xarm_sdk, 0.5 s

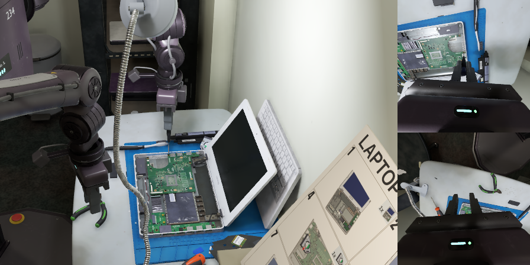R 366 -161 150, 0 0 -100, -64 77 0, 26. L 438 197 122, 0 0 -100, -14 99 0, 11. Base. Camera 718 -893 916, -14 79 -59, 98 21 4
right.set_servo_cartesian([365.7, -161.2, 150.3, 180.0, 0.0, -140.0])
right.set_gripper_position(204)
left.set_servo_cartesian([437.9, 196.9, 121.6, -179.9, 0.1, -172.2])
left.set_gripper_position(81)
base.move(0.0, 0.0, 0.0)

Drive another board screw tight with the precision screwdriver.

right.set_servo_cartesian([365.6, -161.2, 150.0, 180.0, 0.0, -140.0])
left.set_servo_cartesian([438.5, 196.7, 119.8, -179.8, 0.1, -117.4])
left.set_gripper_position(0)
base.move(0.1, 0.1, 0.0)
